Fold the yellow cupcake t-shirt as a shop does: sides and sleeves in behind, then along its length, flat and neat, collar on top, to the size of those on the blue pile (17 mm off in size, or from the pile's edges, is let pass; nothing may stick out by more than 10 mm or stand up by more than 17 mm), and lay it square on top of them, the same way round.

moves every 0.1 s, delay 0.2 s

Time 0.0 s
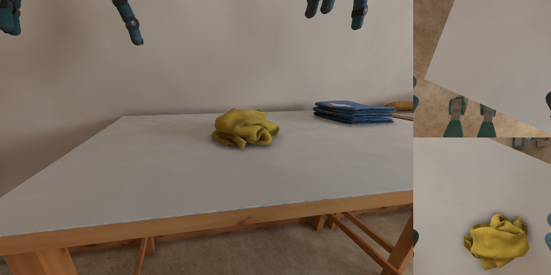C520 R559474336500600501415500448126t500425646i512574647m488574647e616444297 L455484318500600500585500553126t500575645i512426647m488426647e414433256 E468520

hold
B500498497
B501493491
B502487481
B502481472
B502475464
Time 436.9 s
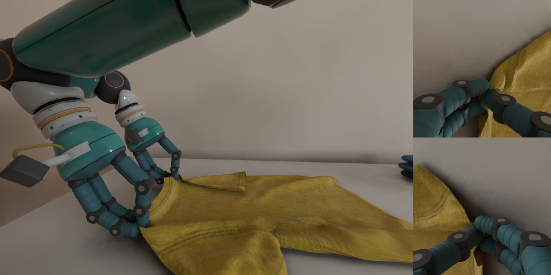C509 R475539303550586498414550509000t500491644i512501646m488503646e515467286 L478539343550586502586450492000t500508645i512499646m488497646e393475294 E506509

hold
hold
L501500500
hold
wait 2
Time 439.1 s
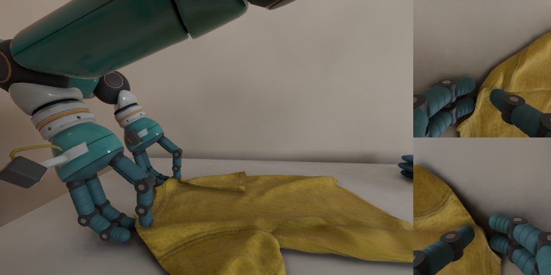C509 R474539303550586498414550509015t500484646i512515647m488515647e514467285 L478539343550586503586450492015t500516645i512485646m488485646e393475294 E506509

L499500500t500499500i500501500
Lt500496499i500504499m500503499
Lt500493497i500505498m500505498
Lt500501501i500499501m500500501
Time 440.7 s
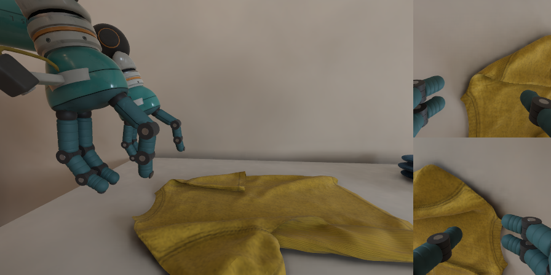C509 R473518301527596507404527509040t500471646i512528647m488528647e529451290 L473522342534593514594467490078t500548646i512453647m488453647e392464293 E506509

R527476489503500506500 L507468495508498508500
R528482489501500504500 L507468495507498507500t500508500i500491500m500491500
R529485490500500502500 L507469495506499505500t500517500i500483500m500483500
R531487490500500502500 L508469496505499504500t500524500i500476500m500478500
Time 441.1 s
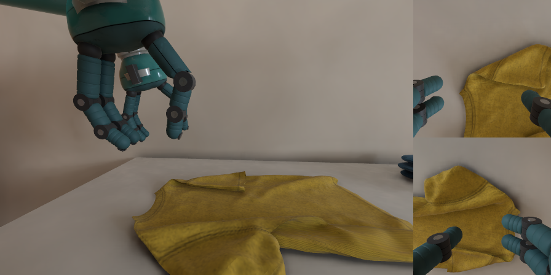C509 R484505296517598513402516510040t500471646i512528647m488528647e547439291 L476508341522594526597480490080t500549645i512452647m488452647e395455293 E506509

R534488489501500502500 L510468496504499503500t500517500i500485500m500481499
R537488489501500502500 L512468496503500503500t500508500i500490499
R539488489500500502500e543493490 L513469495503500503500t500505500m500495500
R541490489500500502500e545492486 L513469495504500502500t500502500
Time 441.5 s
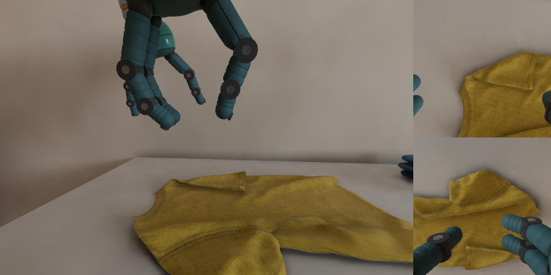C509 R498499291513598514401512509040t500471646i512528647m488528647e563436290 L479494339517593533599486490126t500572646i512429647m488429646e399449294 E506509

R542491489500500502500 L515470495504500502500
R543491489500500502500 L516470495503500502500i500499500
R545493489500500502500 L517472496503500503500
R545494489501500502500 L517473496503500503500e521482501
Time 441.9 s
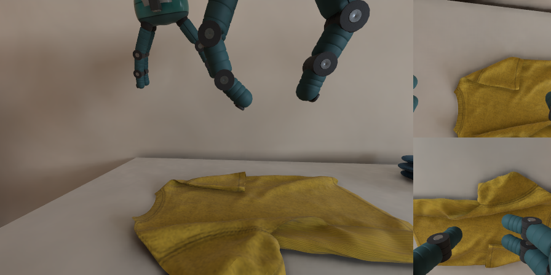C509 R516495287509598515401508509040t500471646i512528647m488528647e583433284 L486481337513591538599490490126t500575646i512427647m488425647e406442295 E506509

R546494489 L517474495503499502500e520481499
R545495489500500501500 L517476495503499502500
R544496490500500502500 L518477496503500502500
R543497491500500502500 L517478496503500502500
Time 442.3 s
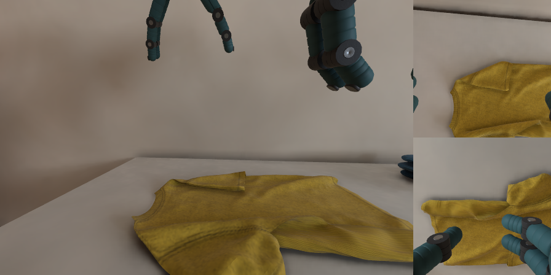C509 R536492282507598516401505509040t500471646i512528647m488528647e605435272 L493469335510590543599494490126t500575646i512426646m488426647e415434296 E506509

R542497491500500502500 L517479496503500502500
R539498491 L516482496503500501500
R536499493500500501500e525514455 L514484497502500501500
R534499494e521517458 L513485497502500501500
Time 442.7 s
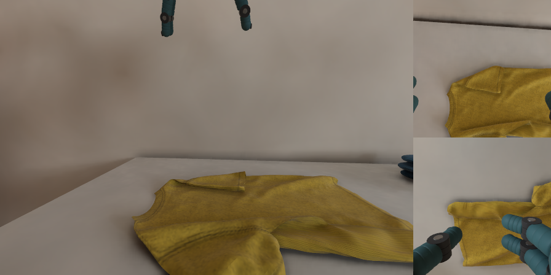C509 R555490278503599517400501509040t500471646i512528647m488528647e624440252 L500460334507588546599497490126t500575646i512426646m488426647e424428296 E506509

R533500494501501501500e515512455 L513486498502500502500
R525500495 L510489498
R512499497 L505494498501500500500
hold
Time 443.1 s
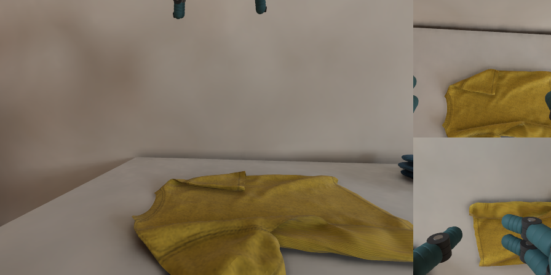C509 R570490275501598518400500510040t500471646i512528647m488528647e633446231 L506453332505587549599500490126t500575646i512426646m488426647e432424295 E506509

hold
R500500500
B500498500
L500500500 B500493500
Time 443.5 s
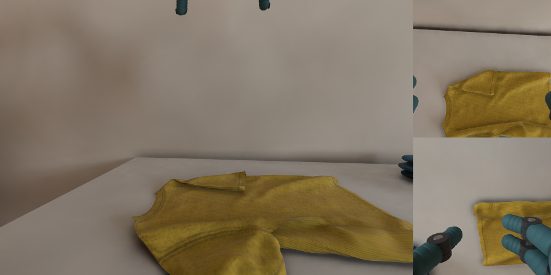C509 R571490275501598518400500510040t500471646i512528647m488528647e634446226 L507453332505587549599499490126t500575646i512426646m488426647e433424294 E506509

B499485500
B498477501
B498472501
B499470500
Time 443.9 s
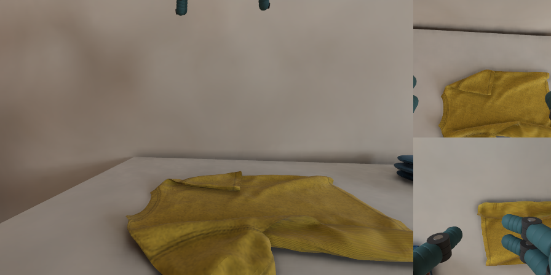C509 R571490275502598518400500510040t500471646i512528647m488528647e633446226 L507453332506587549599499490126t500575646i512426646m488426647e432424295 E506509

B499471500
B499475501
B499481501
B499490500
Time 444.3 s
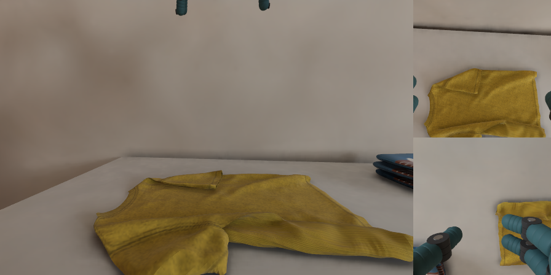C509 R571490275501598518400500510040t500471646i512528647m488528647e632446226 L507453332505587549599499490126t500575646i512426646m488426647e431424295 E506509

hold
hold
hold
hold
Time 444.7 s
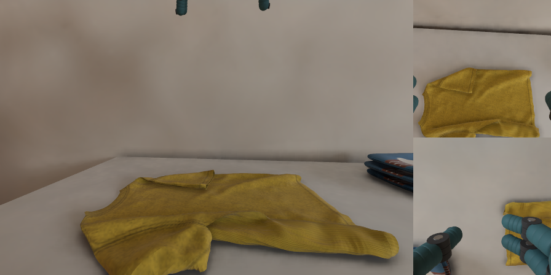C509 R571490275501598518400500510040t500471646i512528647m488528647e634446226 L507453332505587549600500490126t500575646i512426646m488426647e433424295 E506509

hold
hold
hold
R498503502500504500500t500504500i500497500m500496500 L498507497498497500500t500497500i500504500m500504500
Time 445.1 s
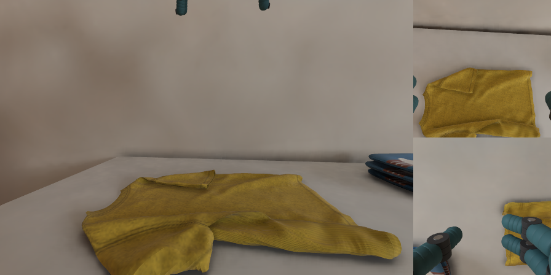C509 R571490275501598518400500510040t500471646i512528647m488528647e634446226 L507453332505587549599499490126t500575646i512426646m488426647e433424295 E506509

R497505505499507500500t500504499m500497499 L497514494497493499500t500489500i500512500m500512500
R496507507498509501500t500511497i500492498m500491498 L496518492496491499500i500512500
R495507508499511501500t500503499i500498499m500497499 L495519491496490499500t500490499i500511499m500510499
R495508507499512500500t500507498i500495499m500494499 L494521490495489499500t500493499i500511499m500510499
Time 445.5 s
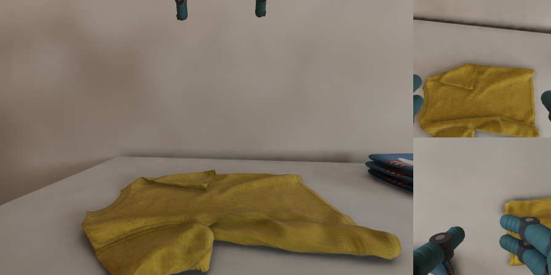C509 R571491276502599517401500517034t500474645i512526647m488525647e634446229 L506456330503588547600498497117t500568646i512434647m488434647e433424295 E506509

R495509508498512500500t500496501i500502501m500503501 L494523490494488499500t500494500i500512500m500511500
R494510509498513501500m500503501 L494524489494487499500t500494500i500513500m500512500
R494510509499514501500t500495502i500502501 L494526488494487499500t500494499i500513500m500512500
R494511509499514501500 L493526488494486498500t500493500i500512500m500512500
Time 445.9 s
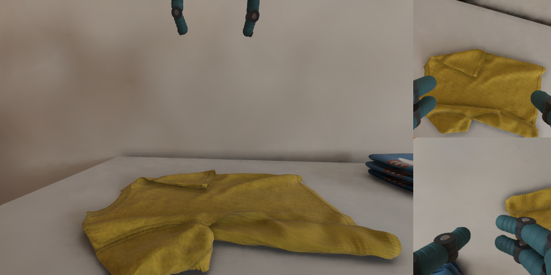C509 R568495279504599513406499534027t500478644i512522646m488521646e633448237 L503466326497592540599497514094t500558646i512448646m488446647e432427297 E506509

R494512510498515501500 L493526487493485498500t500492500i500505500m500510500
R494512511498516501500 L493528486493485498500t500491500i500505500m500505500
R494512511498516501500 L493529486493485499500t500491500m500504500
R493513511498516501500 L492529486493484499500t500491500i500502500m500502500e496509504
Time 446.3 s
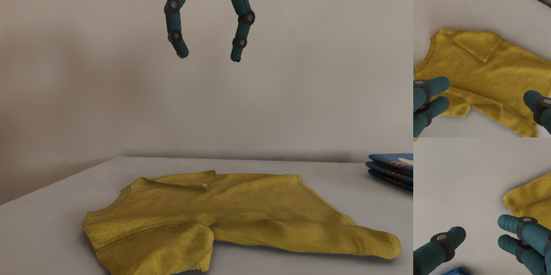C509 R566500283505599510416499554032t500475646i512524647m488524647e631450245 L500478320492595530593497536074t500550646i512459646m488459647e431431299 E506509

R493514511498517501500 L493528485493484498500t500498500i500505500m500506500e495508503
R494514511498517501500 L493528485495483497500t500498500i500503500m500503500
R494514511499517501500 L492528484496483496500t500495500i500505500m500505500
R494514511500517501500e495504511 L492528484497483496500t500495500i500504500m500504500
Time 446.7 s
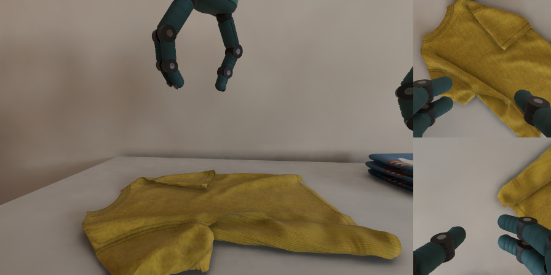C509 R563506288505600505432500574032t500475646i512524647m488524647e628453253 L497490313488598518582500557062t500542646i512463646m488463647e430435300 E506509

R494515511500517501500e496505510 L492528484498483496500t500495500
R495515511500517501500e495505510 L493527485498483496500t500495500
R495515511500516502500 L493526485498483497500t500493499i500505499m500505499
R495513511500516502500 L493525485498483497500t500485497i500511498m500512498
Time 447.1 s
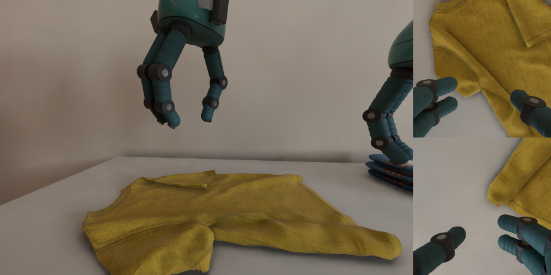C509 R560513293505600503454500589032t500475646i512524647m488524647e626456259 L493503306491599511564498576053t500537646i512467646m488467647e425440302 E506509

R495514509499515501500 L493524485497484496500t500499500i500500501m500499500
R495513509500514501500 L493522486498485496500i500496501m500496501
R496513509500514501500 L493521487498486497500i500494501
R497512508500514501500 L495520487498486497500
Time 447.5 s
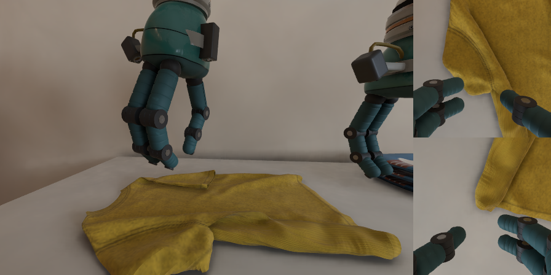C509 R558519297503600501476500597032t500475646i512524647m488524647e623459263 L490514299494600506543498590039t500529645i512472646m488473646e421445303 E506509

R497512508500513501500 L495519488498487497500
R496511507500511501500 L495517489498488497500
R497510507500510501500 L495515490499489498500
R497509507500510501500 L496514490499490498500e496504500
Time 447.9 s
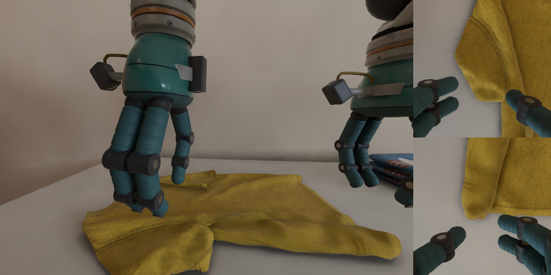C509 R556524301501600500496500600032t500475646i512524647m488524647e622462265 L488522293497600502524499597048t500533645i512468647m488468647e418449303 E506509

R498508505500508501500 L497512491499492498500
R499505502500505500500 L498507495499495499500
hold
R500500500
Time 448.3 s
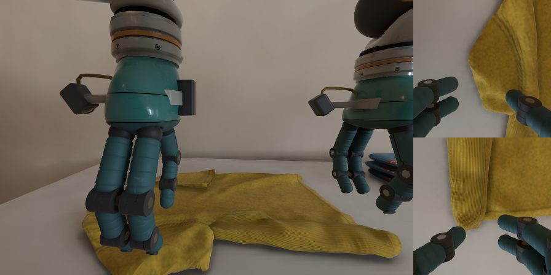C509 R555528304500600500510500600032t500475646i512524647m488524647e621464268 L486528289500600500510500600048t500533645i512468647m488468647e415452303 E506509

hold
E500503
E495519
E487545
E480569
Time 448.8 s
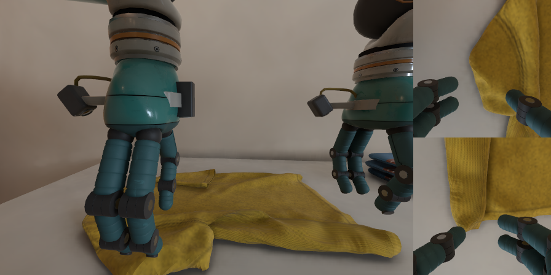C509 R555528304500600500510500599032t500475646i512524647m488524647e621464268 L486528289500600500510500600048t500533645i512468647m488468647e415452303 E506509

E479575
E484557
hold
hold
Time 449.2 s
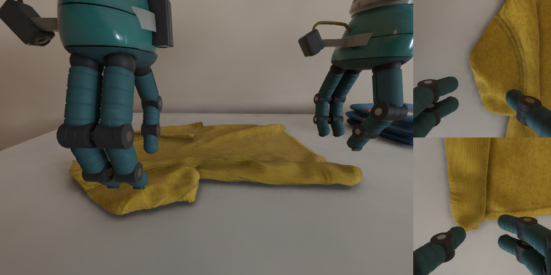C524 R549521307500600500502500600032t500475646i512524647m488524647e617458277 L482521288500600500502500600048t500533645i512468647m488468647e410445296 E501524

hold
hold
hold
hold
R500503500t500502500i500498500m500498500 L500502500t500498500i500502500m500502500
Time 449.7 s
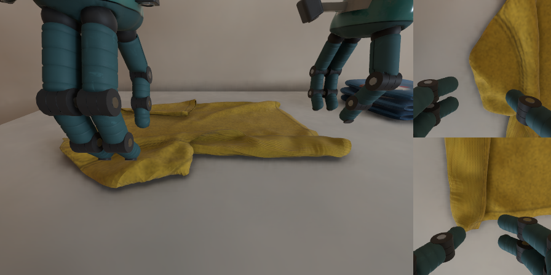C529 R547519309500600500500500600032t500475646i512524647m488524647e616456279 L480519288500600500500500600048t500533645i512468647m488468647e408443295 E500529

R500505500t500504499 L499505500t500495500i500505500m500505500
R500506500t500511497i500492498m500492498 L499507500m500505500
R500507501500500501500t500503499i500498499m500498499 L499508500t500499500i500501500m500501500
R499509500t500509497i500493498m500493498 L499509500t500494499i500505499m500505499
R500509500t500497501i500502501m500502501 L499510500t500498500i500502500m500502500
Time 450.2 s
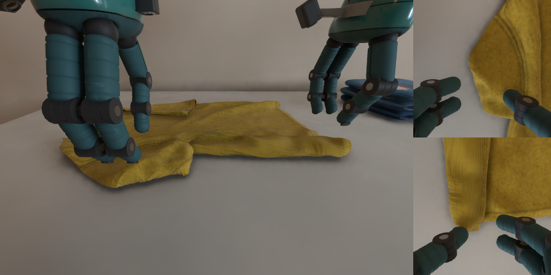C529 R547521309500600500500500600025t500479645i512521646m488521646e616457279 L480521288500600500500500600041t500529646i512471647m488472647e408444295 E500529

R500509500t500503500i500498500m500498500 L500510500t500494499i500504499m500505499
R500510500t500495502i500503501m500503501 L500510500t500501500i500500501m500500501
R500510500 L499510500m500499500
R500509500i500502501m500502501 L499510500
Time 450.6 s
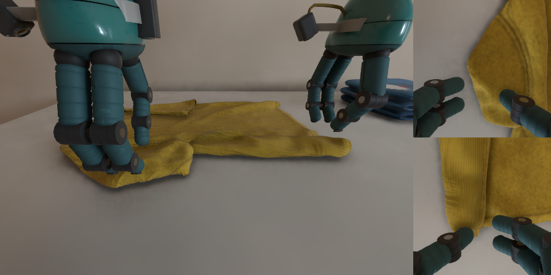C529 R547525309500600500500500600019t500482644i512518646m488518646e616459279 L480525288500600500500500600034t500526645i512474646m488475646e408447296 E500529

R499508500 L500509501
R499507500 L500508501
R500506501e500499500 L499507500
R500506500 L499506500
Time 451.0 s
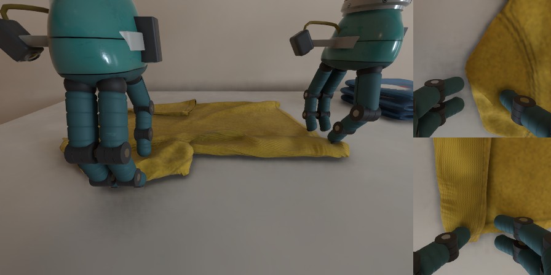C529 R547529309500600500500500600024t500479645i512520646m488520646e616461280 L479530288500600500500500600036t500527645i512474647m488474646e409450296 E500529

R500503500
L500502500
hold
R500500500
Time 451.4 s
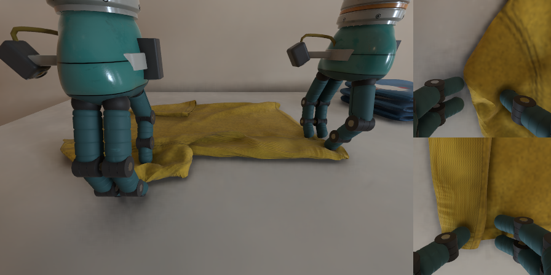C529 R547532309500600500500500600024t500479645i512520647m488520647e616462280 L479533288500600500500500600036t500527645i512474647m488474646e409452296 E500529

Lt500497500i500503499m500503500
Lt500498500m500502500
R500500499 L500500501i500504499m500503500
Rt500504499i500497499m500497499 L500500502t500496500i500504500m500505500
R500500499t500508498i500494498m500493498 L500500502t500498500i500501500m500502500
R500500499t500510496i500491497m500491497 L500500502t500494499i500504499m500504499
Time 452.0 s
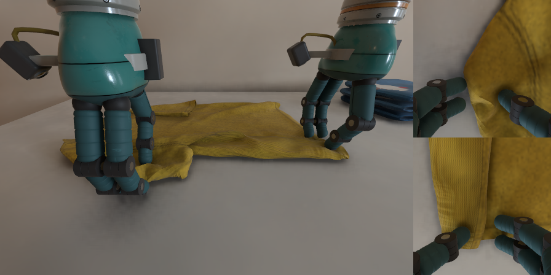C529 R547532309500600500500500600024t500479645i512520647m488520647e616462280 L479533288500600500500500600031t500525645i512477646m488476646e409452296 E500529

R500500499t500508497 L500500502t500490497i500508498m500507498
R500500499t500506498i500495499m500495499 L500500502t500490497m500508498
R500500498i500497500 L500500502t500492498i500507499
Ri500497500m500497500 Lt500495499i500505499m500505499
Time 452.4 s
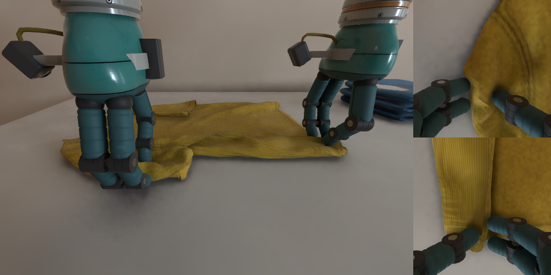C529 R547532308500600500500500600006t500489642i512512644m488512644e616462280 L479533289500600500500500600018t500517643i512482645m488482645e409452296 E500529

R500500499t500502500i500497500m500497500 L500500502t500496499i500504499m500504499
Rt500502500 Lt500497499i500504499m500504499
R500500499t500502500i500498500m500498500 L500500502t500497500m500504500
Rt500503500i500497500m500498500 Li500503500
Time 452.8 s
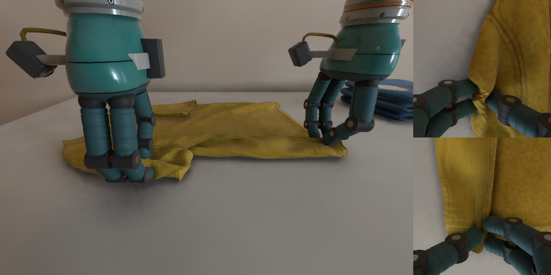C529 R547532308500600500500500600000t500492641i512509644m488509644e616462280 L479533290500600500500500600006t500511642i512488644m488488644e409452296 E500529

Rm500497500 Lt500497500i500503500
Li500503500m500503500
Rt500503499i500497499m500497499 Lt500497499i500504499
Ri500496499m500497499 Lt500497499m500503499
